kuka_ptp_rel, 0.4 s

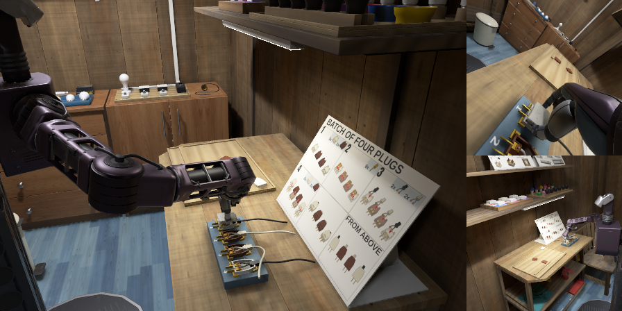R joints 51 80 -65 87 122 -63 -76, 418 -367 55, 1 1 -100, 35 94 1, 20, tips 12 17 104, 13 62 105, 6 37 56, -9 35 50, -18 35 45. Torso joints 622. Base. Camera 19 -1019 587, 50 76 -42, 83 -56 -2

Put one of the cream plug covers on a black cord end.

PTP_REL {A1 -0.69, A2 -0.08, A3 -0.23, A4 0.17, A5 -0.22, A6 1.14, A7 -0.48}
GRIP(4.4)
